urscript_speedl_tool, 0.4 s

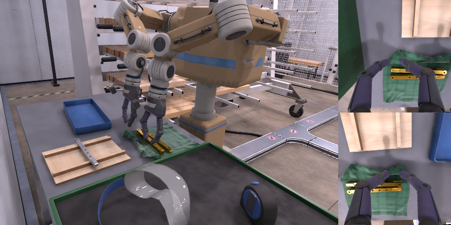R -146 381 834, -12 99 -10, -51 3 86, 23, tips 0 -20 146, 0 19 146. L -49 379 699, -14 99 -8, -63 -2 78, 23, tips 0 21 145, 0 -19 146. Base. Camera 459, 2 37 93, 100 -5 0

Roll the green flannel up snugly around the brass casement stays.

speedl(in_tool([0.008, 0.004, 0.001, -0.03, 0.03, -0.15]), a=5) # right
rq_move(204) # right
set_thumb([0.000, -0.007, 0.002]) # right
set_index([0.000, 0.014, 0.002]) # right
speedl(in_tool([0.015, 0.010, 0.005, 0.02, 0.02, 0.15]), a=5) # left
rq_move(205) # left
set_thumb([0.000, 0.000, 0.000]) # left
set_index([0.000, -0.002, 0.000]) # left
set_base([0.000, 0.000, 0.000])
